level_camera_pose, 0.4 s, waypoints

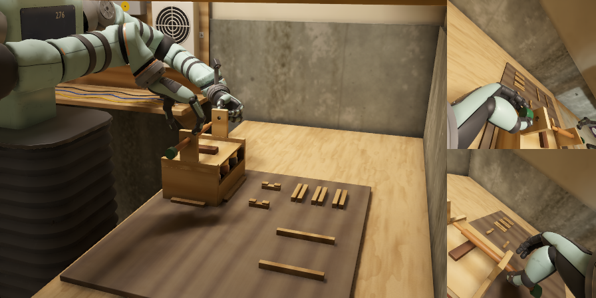R -80 282 936, 7 98 19, 95 0 -32, 35, tips 13 15 105, 20 63 105, 6 63 105. L 5 314 1173, -28 5 -96, -88 -42 24, 14, tips 11 -26 105, 20 -52 105, 5 -53 105. Base. Camera 1272, 0 33 94, 100 0 0
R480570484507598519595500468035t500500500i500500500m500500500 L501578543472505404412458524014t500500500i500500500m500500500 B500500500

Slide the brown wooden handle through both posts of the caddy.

R485569499513592536594500466035 L501578543472505404412458524000t502485496i498509497m500506498
